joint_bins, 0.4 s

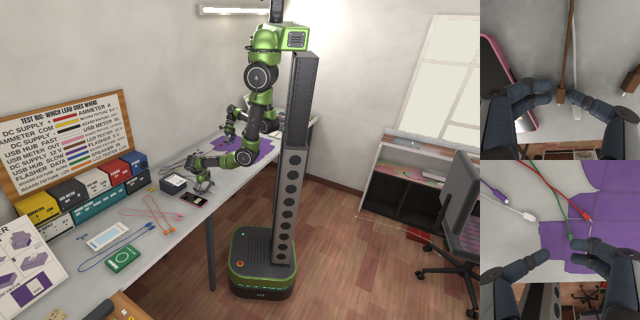R joints 46 -20 114 36 -108 74, 275 -345 924, -3 -3 -100, -38 -92 4, 27, tips 0 -22 129, 12 22 131, -12 22 131. L joints -17 2 72 33 -94 60, 383 70 799, 1 4 -100, -69 -72 -3, 19, tips 0 18 127, 12 -19 130, -12 -19 131. Torso joints 787. Base. Camera 85 1298 1757, 6 -86 -50, -100 -8 2

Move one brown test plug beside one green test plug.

128 128 128 128 128 128 54 128 128 128 128 128 128 128 128 128 128 128 128 128 128 128 20 128 123 127 128 133 128 128 133 128 128 128 128 128
